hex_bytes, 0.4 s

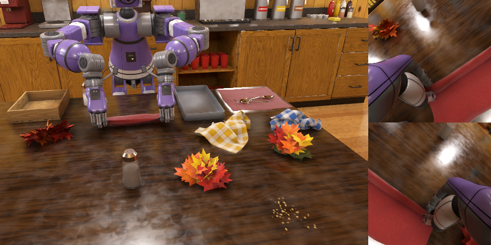R -306 475 973, -6 97 25, 23 26 -94, 0, tips 16 41 123, 21 55 124, 4 56 124, -12 52 122. L -82 475 1017, -4 97 26, -12 -26 96, 0, tips 16 -43 122, 20 -56 125, 4 -56 124, -13 -53 122. Base. Camera 1258, 0 44 90, 100 0 0

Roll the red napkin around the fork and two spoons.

80681E87C9077F0805FFF80080080080080080080080080080080080080A7DE8746F9817809FFF800800800800800800800800800800800800800800800
